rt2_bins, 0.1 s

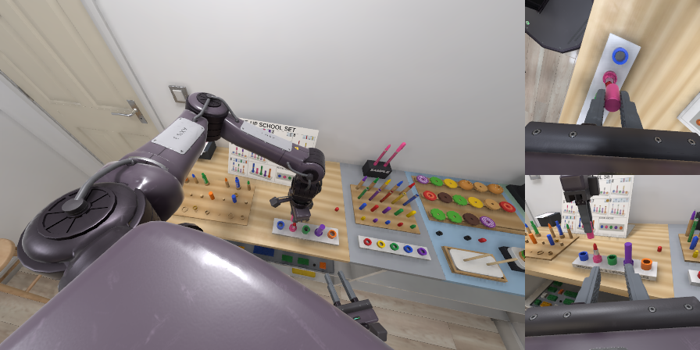R 302 -105 143, 71 67 -22, 69 -73 0, 33. L 416 93 138, -1 0 -100, 76 65 -1, 20. Base. Head 34 53. Camera 117 39 768, 50 34 -80, 55 -83 0

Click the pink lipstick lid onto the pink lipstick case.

0 128 128 128 128 128 128 177 128 126 126 128 128 128 255 128 128 128 128 128
